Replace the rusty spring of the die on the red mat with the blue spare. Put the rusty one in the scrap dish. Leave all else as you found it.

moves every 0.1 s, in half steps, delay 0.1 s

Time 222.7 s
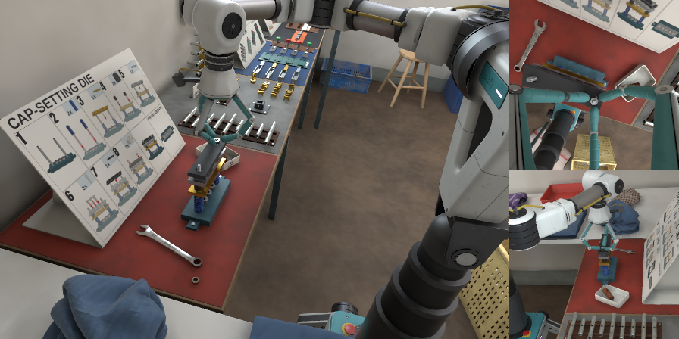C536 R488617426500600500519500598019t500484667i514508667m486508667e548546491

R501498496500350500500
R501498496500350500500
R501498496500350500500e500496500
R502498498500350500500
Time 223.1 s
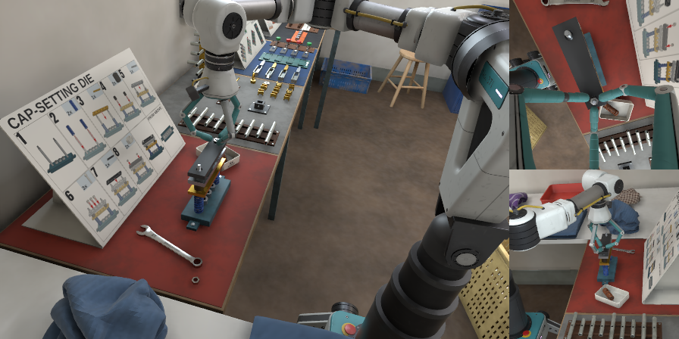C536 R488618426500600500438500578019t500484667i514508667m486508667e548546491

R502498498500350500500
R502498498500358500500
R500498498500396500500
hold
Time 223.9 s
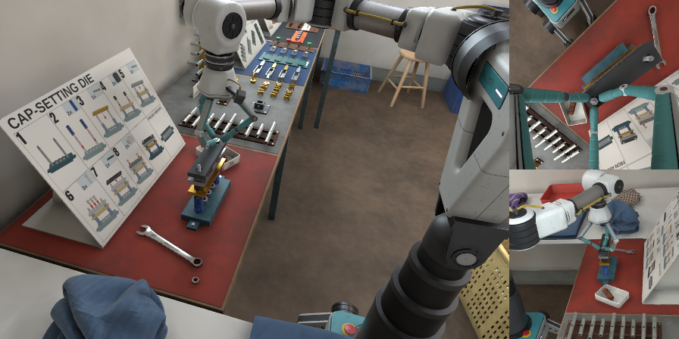C536 R488618426500600500400500490019t500484667i514508667m486508667e548546491

Rt500504500i496498500m504498500
hold
Rt500504500i496498500m504498500
Rt500504500i496498500m504498500
Rt500504500i496498500m504498500
Rt500500499i499500500m501499500
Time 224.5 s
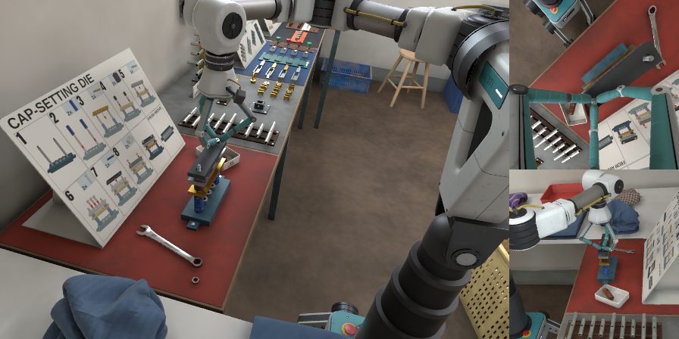C536 R488617426500600500400500490009t500489668i509505668m491506668e548546491

Rt500502498i497498497m503498497
Ri496497496m505497496
R503500496500526500500t500503499i495497497m505497497
R503498496500572500500
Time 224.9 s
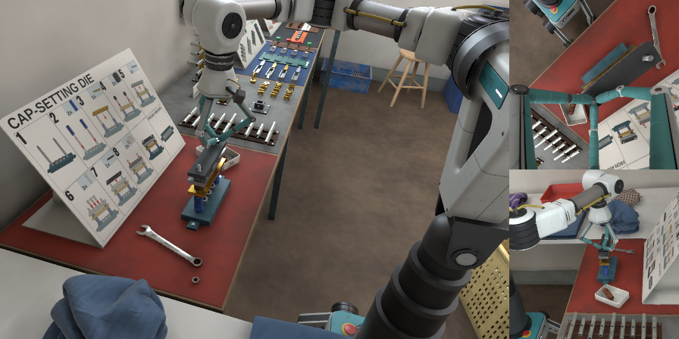C536 R488617426500600500400500497007t500491666i509505667m491505667e548546491

R503500496500614500500t500503499
R503500496500640500500t500503499i494497497m506497497e504500503
R503500496500648500500i494496496m507496496
R503500496500652500500t500504498i493495496m508496496
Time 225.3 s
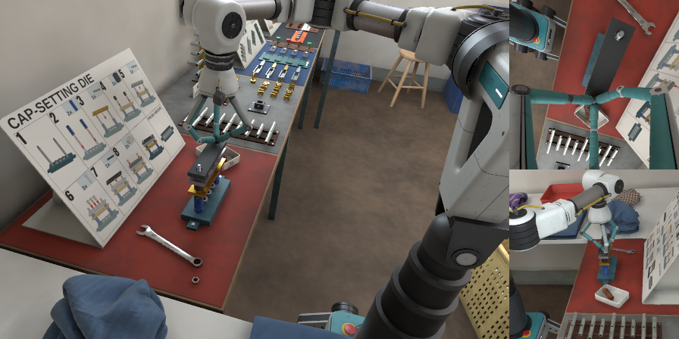C536 R488617426500600500420500560007t500492665i509506667m490505667e548546491

R503500496500652500500
R503500496500652500500
R503500496500652500500
R503500496502652500500e502500502
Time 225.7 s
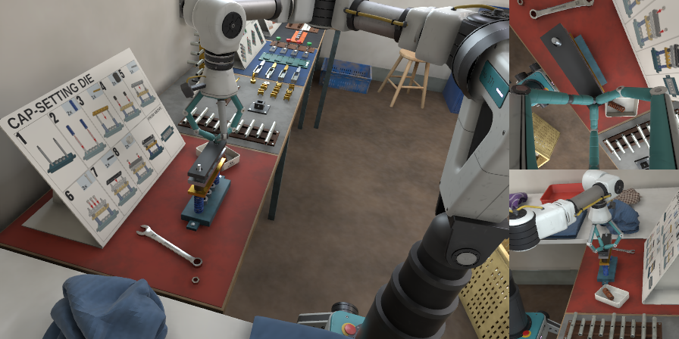C536 R488617426500600499494501600007t500492665i509506667m491505667e548546491

R503500496502652500500
R503500496502652500500
R503500496500652500500
R503500496500652500500
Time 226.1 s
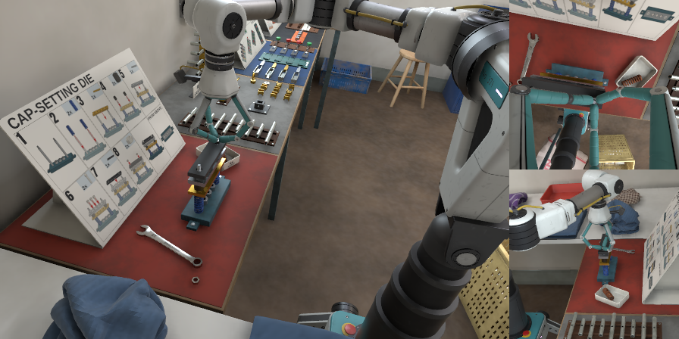C536 R488617426500600500573500568007t500492665i509506667m491505667e548546491

R503500496500652500500
R501500496500652500500e500500500
R501500496500650500500
R501500496500650500500
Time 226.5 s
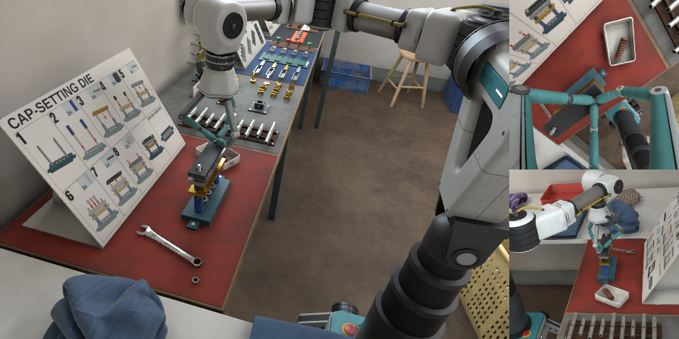C536 R488618426500600500599500488007t500492665i509505667m491505667e548547491

R501500496500652500500
R501500496500652500500
R501500496500652498500
R500500498500652498500e500502500
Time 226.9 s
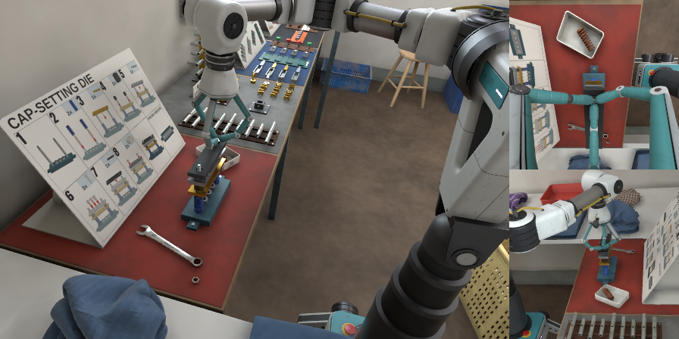C536 R488618426500600500555500416006t500491665i509505667m491505667e548547491

R500500498500652498500
R500500498500652500500
R500500498500626500500
R502500498500580500500
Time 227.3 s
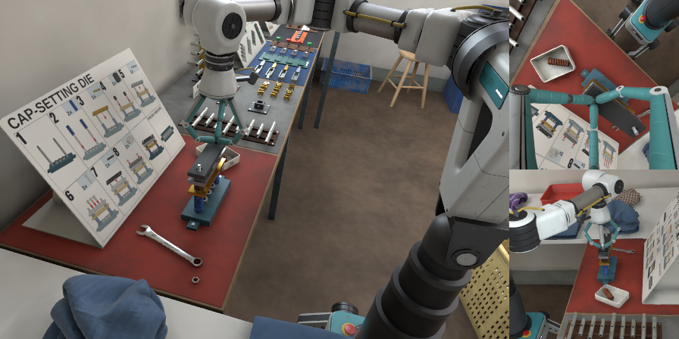C536 R488618426500600500474500404006t500491665i509505667m491505667e548548491

hold
hold
hold
hold
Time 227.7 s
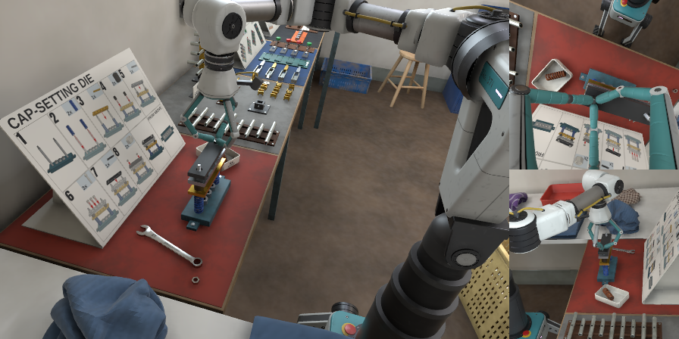C536 R488618426500600500458500409006t500491665i509505667m491505667e548548491

R502500498502494500500t500503499i495496497m506498497
R502500498502484500500t500501499i498499499m502499499
R502500498500444500500t500499500i501500500m499500500
R502500498500400500500t500498500i501501500m499501500
R500500498500366500500t500497500i502501500m498501500
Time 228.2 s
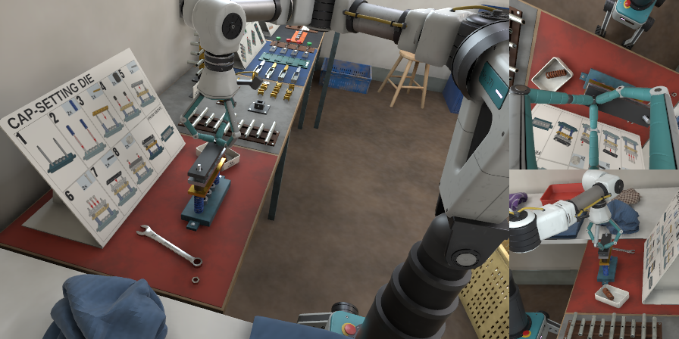C536 R488618426500600500474500403007t500491665i509505667m490505667e548548491

R500498498500352502500t500497500i503501500m498502500e504494503
R500498498500350502500t500496500i504502500m497502500
R500496498500350502500
R502498498500350500500t500498501
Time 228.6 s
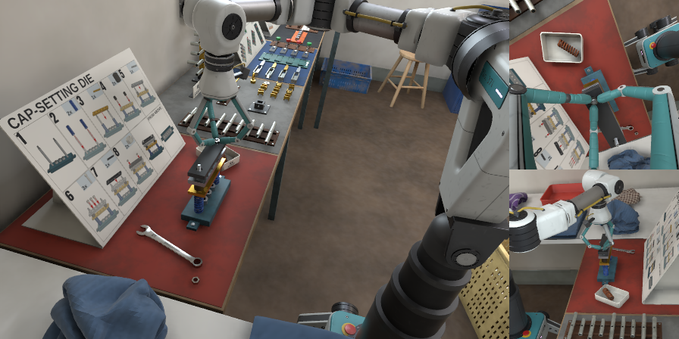C536 R488618426500600500554500416016t500487665i512507667m487507667e548547491

R502498498500350500500t500498502i501500501
R503498496500350500500m500501501
R503498496500348500500
R501498496500348500500
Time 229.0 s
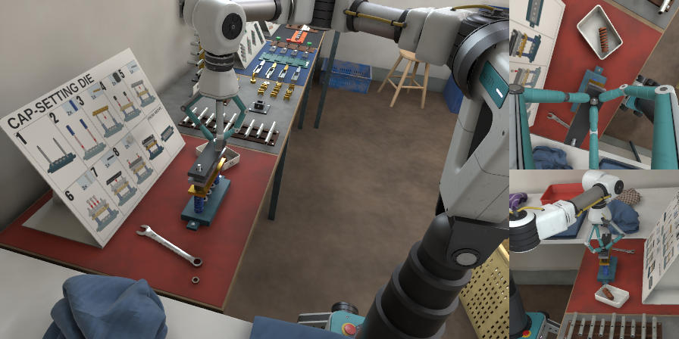C536 R488618426500600500599500486019t500484667i514508668m486508667e548547491

R500498498500348502500e502494502
R500498498500350502500
R502496498500350502500
R502496498500350500500
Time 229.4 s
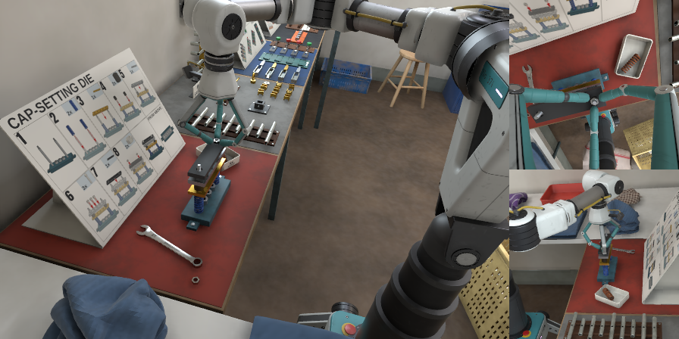C536 R488618426500600500575500567019t500484667i514508668m486508668e548546491

R502498498500350500500
R500498498500350500500
R501498496500350500500
R501498496500350500500e500496500
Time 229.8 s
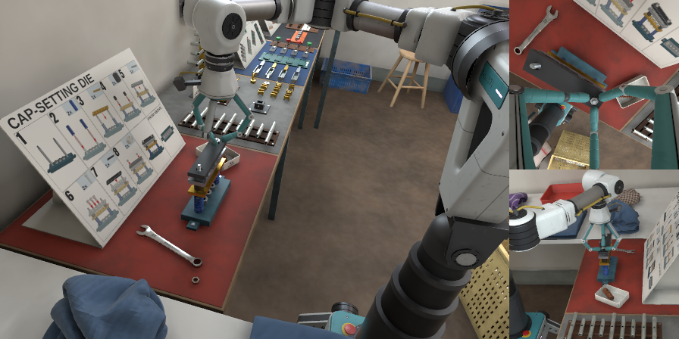C536 R488618426500600500498500600019t500484667i514508668m486508668e548546491

R503498496500348500500
R502498498500348500500
R502498498500348500500
R500498498500350500500
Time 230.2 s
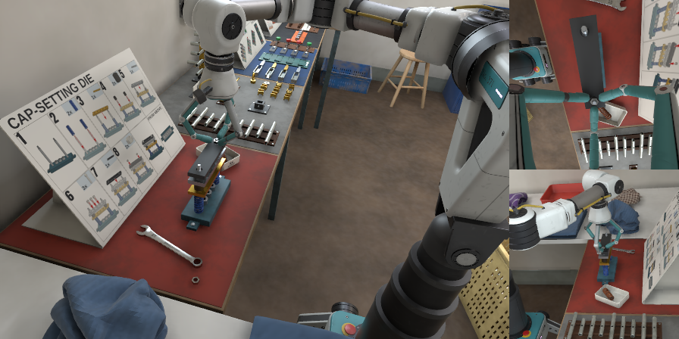C536 R488618426500600500422500563019t500484667i514508668m486508668e548546491

R500498498500358500500
R500498498500398500500
R502498498500444500500
hold
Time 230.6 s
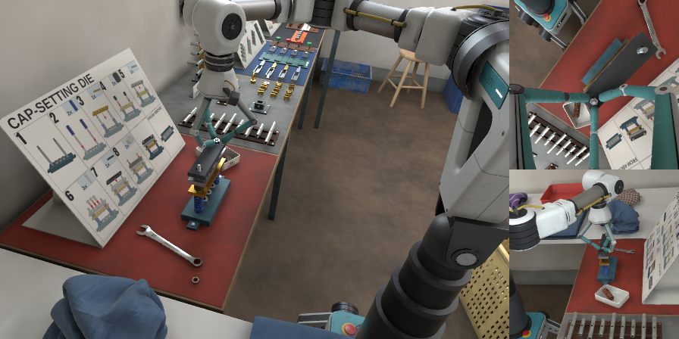C536 R488618426500600500400500495019t500484667i514508668m486508668e548546491

hold
hold
hold
Rt500504501i496498500m505497500
hold
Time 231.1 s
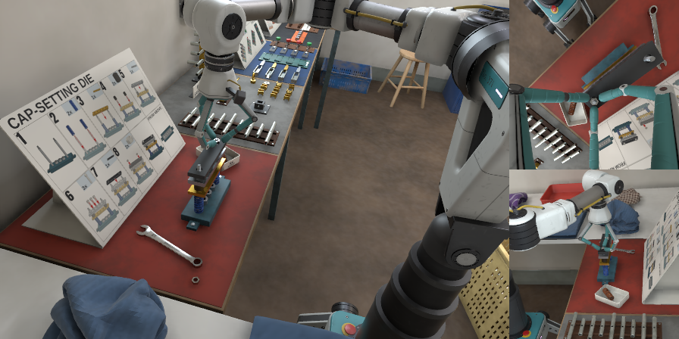C536 R488618426500600500401500490017t500485667i513508668m487508668e548546491

Rt500505500i495498500m505497500
Rt500506500i496497500m501499500
Rt500501499i500500499
Rt500502498i497498498m504498497
Rt500504496i495497496m507496495
Rm506497496
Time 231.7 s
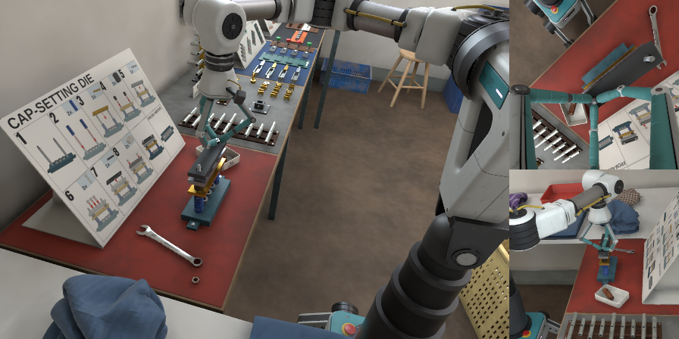C536 R488618426500600500400500490009t500490667i510506667m490506667e548546491

R501498496500524500500t500503499i495498498m505497498
R503498496500568500500t500502500e500496500
R503498496500610500500t500502499i495497497m506497497
R503500496500634500500t500503498i495497497m507497496
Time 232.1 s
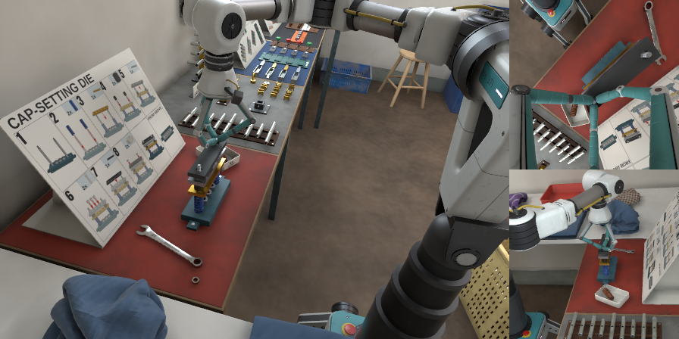C536 R488618426501600500401501511007t500492666i509505667m491505667e548545491

R503500496500642500500i494496496m508496495
R503500496502644500500t500504498
R503498496502646500500
R503498496502646500500
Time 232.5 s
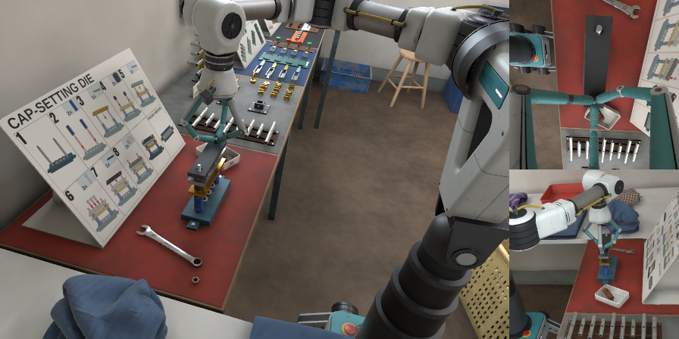C536 R488618426501600500439501579007t500492665i509506667m491505667e548546491

R502498498500646500500e504500503
R502500498500644500500
R503500496500644500500
R503500496502644500500
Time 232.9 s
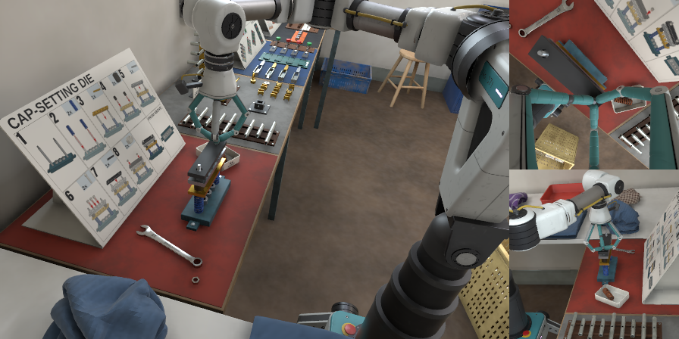C536 R488618426500600499528500596007t500492665i509505667m491505667e548546491

R503500496502646500500
R503500496502646500500
R503500496500646500500
R503500496500644500500e505500505
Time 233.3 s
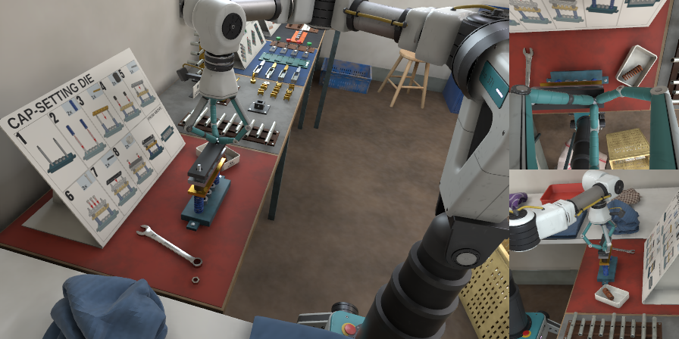C536 R488618426500600500585500552007t500492665i509505667m491505667e548547491

R503500496500644500500
R503498496502644500500
R503498496502646500500
R501500496500646500500
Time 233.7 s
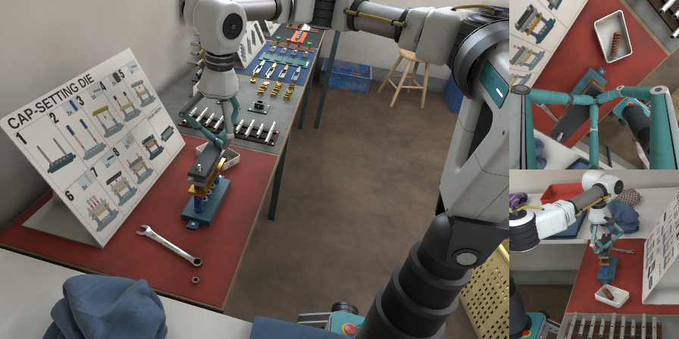C536 R488618426500600500596500472006t500492665i509505667m491505667e548547491

R500500498500646500500
R502500498500644500500
R502500498500644500500e500502500
R502500498500644500500
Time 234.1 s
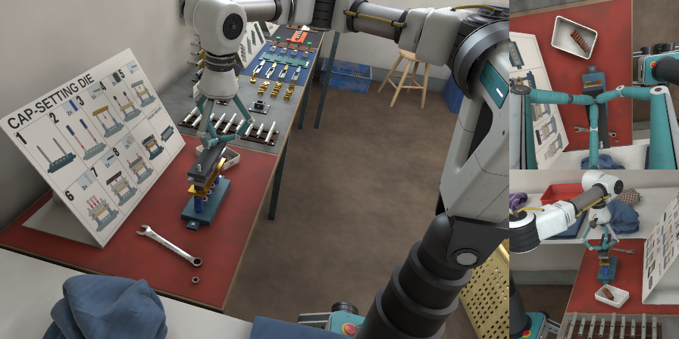C536 R488618426500600500544500410006t500492665i509505667m491505667e548548491

R502500498500620500500
R503500496500576500500
R503500496
Rm506492495
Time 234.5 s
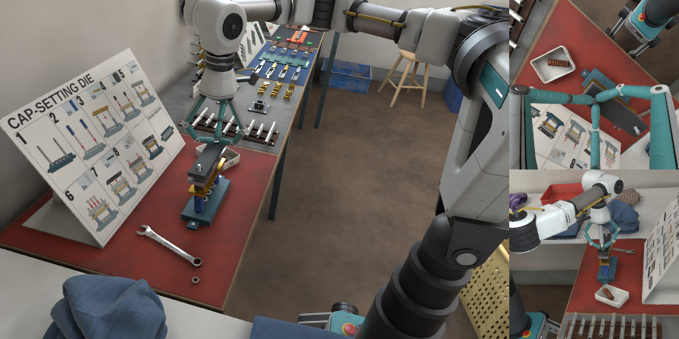C536 R488618426500600500484500401009t500491666i511504667m492508667e548548491

R503500496500502500500i491499496
hold
Rt500504498i493499497m505494496
Rt500501499i498499499m502498499
Rt500499500i501499500m500501500
Ri502500500m499501500
Rt500498500i503501500m498502500
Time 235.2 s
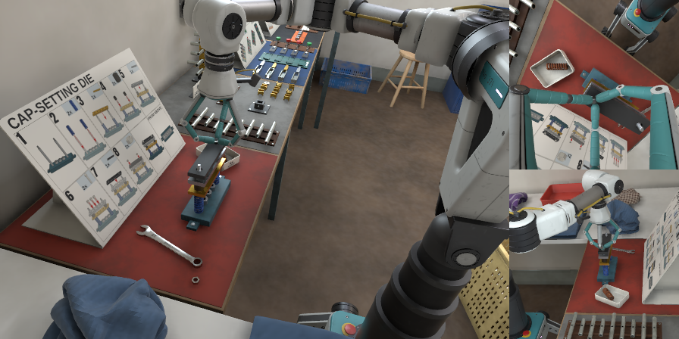C536 R488618426500600500481500402009t500490665i511504667m491508667e548548491

Rt500497500i503502500m497502500
Rt500493501i505503500m495502500
Rt500493501i503503500
Rt500495501i501503500m497500500
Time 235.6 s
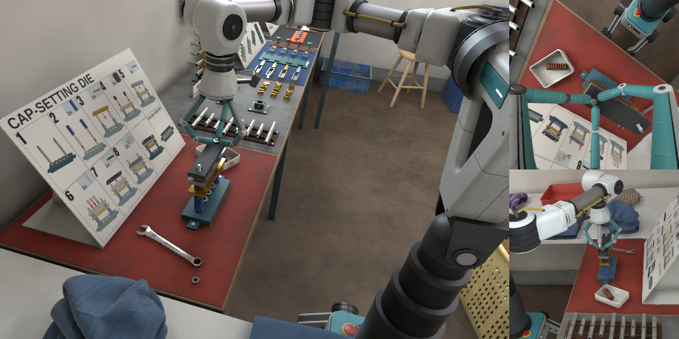C536 R488618426500600500481500402019t500485666i516506667m487510667e548548491

Rt500498501m498499500
hold
Rt500500501
R500494498
R501480496
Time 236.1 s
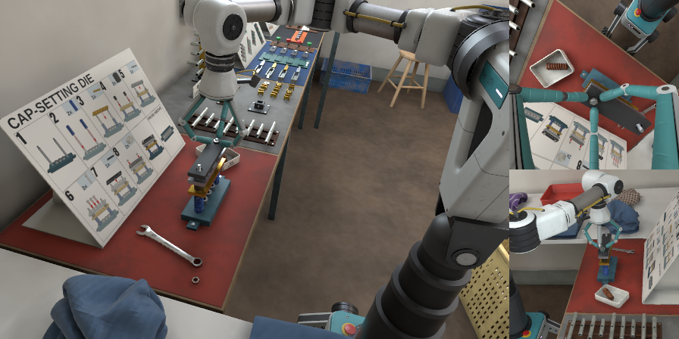C536 R488618426500600500481500402023t500482667i516509667m484509667e548548491

R502466490500496500500
R501464462500480500500
R500472425500458500500
R498484382500432500500
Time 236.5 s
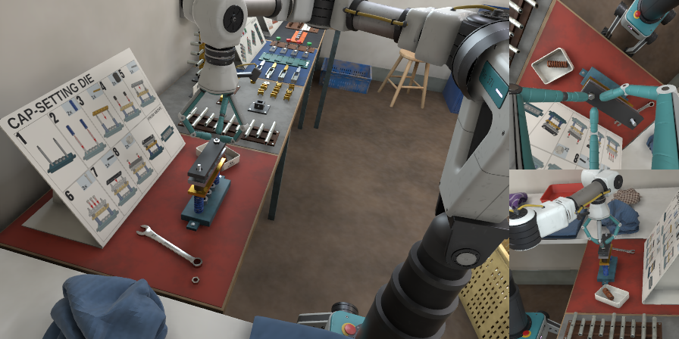C536 R488613421500600500491500400023t500482667i516509667m484509667e545546488

R495494353500416500500
R494504336500406500500
R495518334500404500500
R497548343500410500500
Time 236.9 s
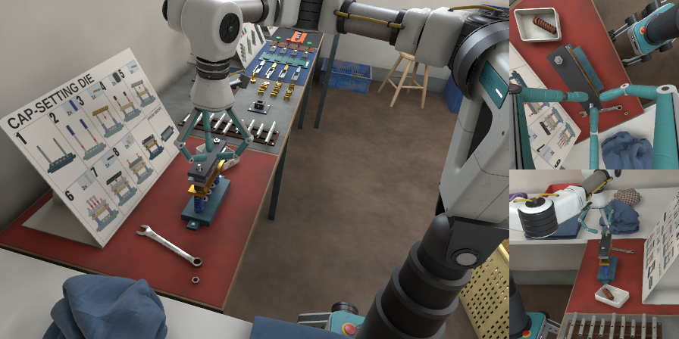C536 R486614396501600500540500409023t500482667i516509667m484509667e532546471

R499576355500416502500
R499598367500422502500
R497608373500426502500
R499608378500430502500
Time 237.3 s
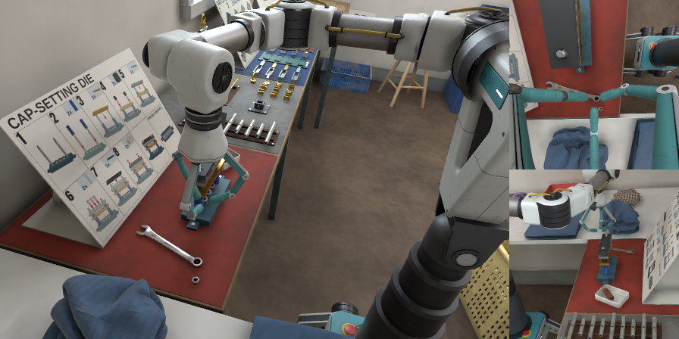C536 R486628373501600501578500437023t500482667i516509667m484509667e524553453

R499602386498434502500
R499578410498448502500
R499552439498464502500
R500528465500480502500
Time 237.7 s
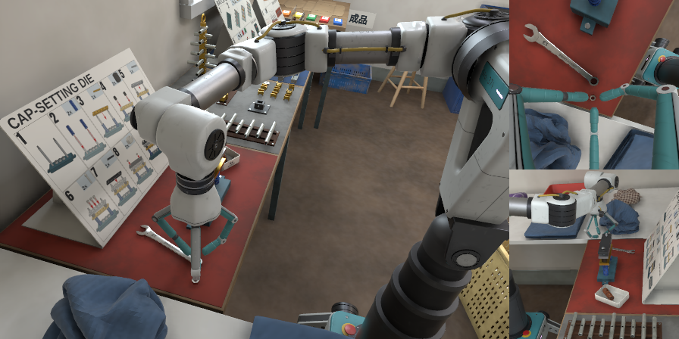C536 R485643357501600500594499465023t500482667i516509667m484509667e521561438

R501514482
R502506490500496502500
hold
hold
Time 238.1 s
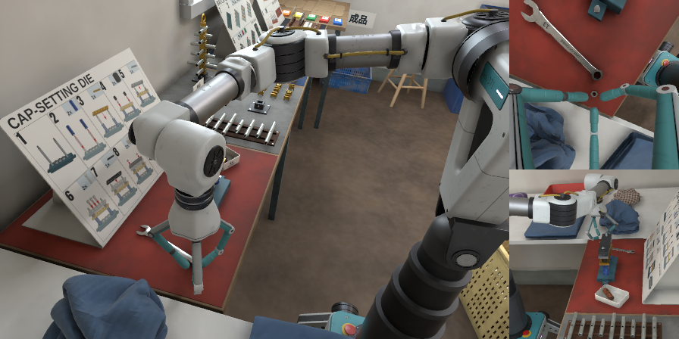C536 R485645355500600500595500469023t500482667i516509667m484509667e521562436

R502500498
hold
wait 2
R500508498
R500520498
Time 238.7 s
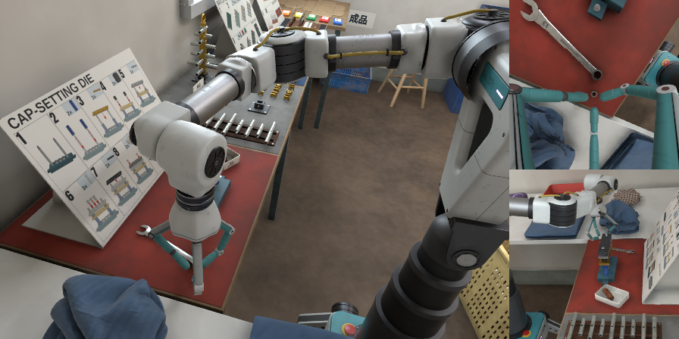C536 R485645355500600500595500469023t500482667i516509667m484509667e521562436

R502530498
R502530498
R502526498
R500520498
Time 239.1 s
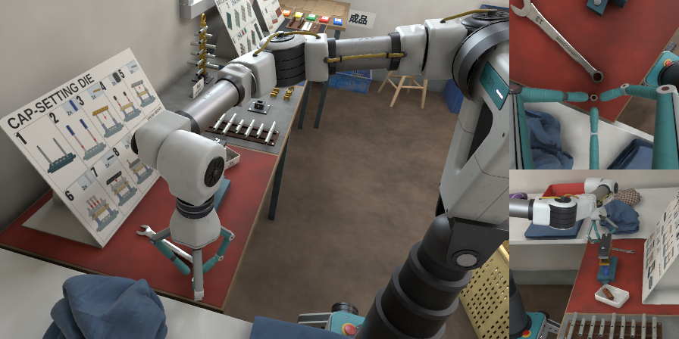C536 R485651355500600500595500469023t500482667i516509667m484509667e521565435

R500514498
R500508498
R502504498
hold
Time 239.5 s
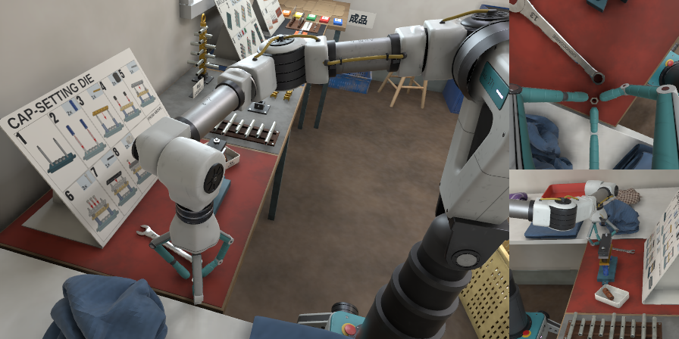C536 R485652355500600500595500469023t500482667i516509667m484509667e522566435

hold
hold
Rt500503500i498499500m502499500
Rt500505500i496498500m504497500
Rt500505500
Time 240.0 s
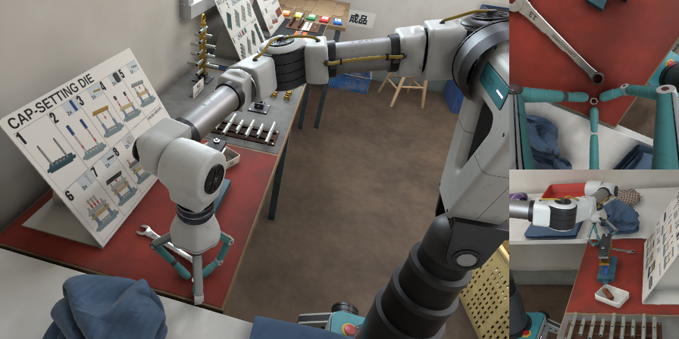C536 R485652355500600500595500469019t500485667i514508667m486508667e522566435

Rt500505500i496498500m504498500
Rt500505500i496498500m504498500
Rt500505500i496498500m504498500
Rt500505500i496498500m504498500
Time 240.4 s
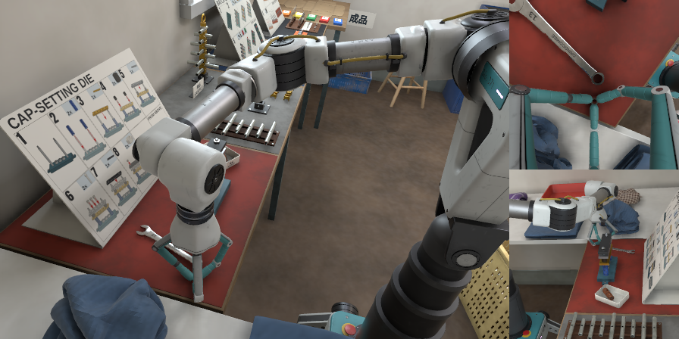C536 R485652355500600500595500469009t500491668i510506667m490506668e522566435

Rt500501499i498499499m502499499
Rt500502497i495497496m505497496
Ri496497497
R500498500
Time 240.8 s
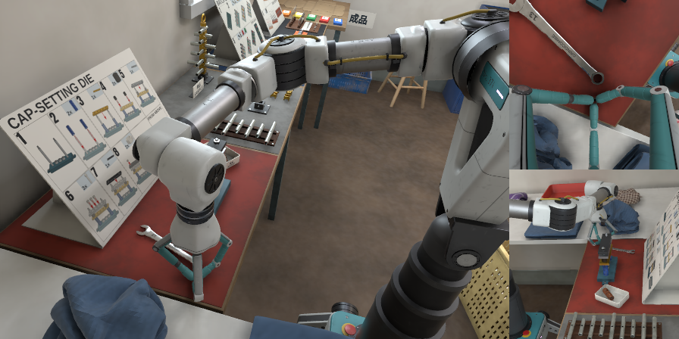C536 R485652355500600500595500469007t500492666i510505667m491505667e522566435

R500490498t500503498i495498497
R500482500500498500500t500504498i494498497m506498497
R502474500500492500500i493497497m506497497
R501468504500482500500t500505498i493497496m507497496
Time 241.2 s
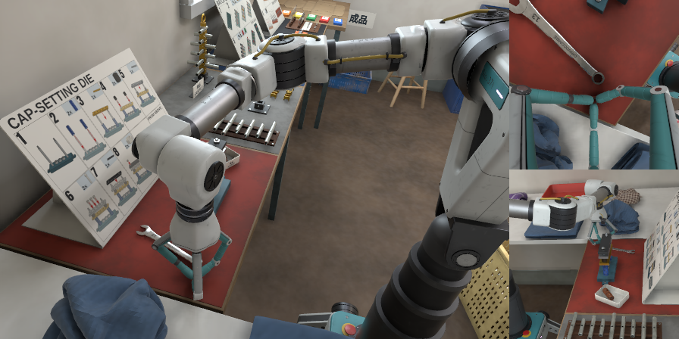C536 R485650355500600500596500470006t500492666i510505667m491505667e521565435

R499462516500454500500
R499454528500424500500
R497448540500394500500
R497446546500376500500
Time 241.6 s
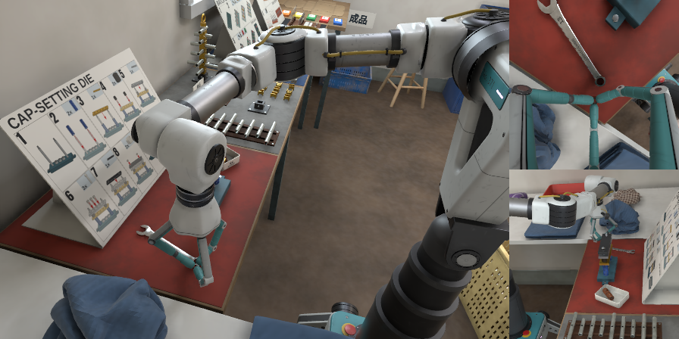C536 R485642360500600500599500515006t500492666i510505667m491505667e521560440

R497442548500368500500
R497442550502366500500
R497440550502364500500
R497442550502364500500
